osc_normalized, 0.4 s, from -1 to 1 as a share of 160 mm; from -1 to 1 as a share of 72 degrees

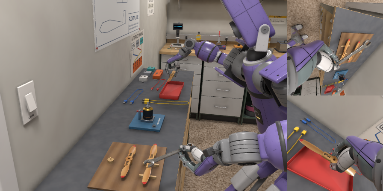R 248 -678 125, 0 1 -100, 94 -35 0, 18, tips 15 28 124, 24 62 125, 6 61 125, -10 37 59. L 420 243 149, 43 -90 0, 0 0 100, 0, tips 16 -40 124, 24 -54 125, 6 -53 124, -10 -38 58. Base. Camera 623 916 583, -11 -93 -35, -99 12 1

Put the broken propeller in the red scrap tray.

[-0.051, -0.103, -0.289, 0.000, 0.000, -0.003, 0.93, 0.000, 0.000, 0.000, 0.000, 0.000, 0.000, 0.000, 0.000, 0.000, 0.000, 0.000, 0.000, 0.000, 0.000, 0.000, 0.000, 0.000, 0.000, 1.00, 0.000, 0.000, 0.000, 0.000, 0.000, 0.000, 0.000, 0.000, 0.000, 0.000, 0.000, 0.000, 0.000, 0.000, 0.000]
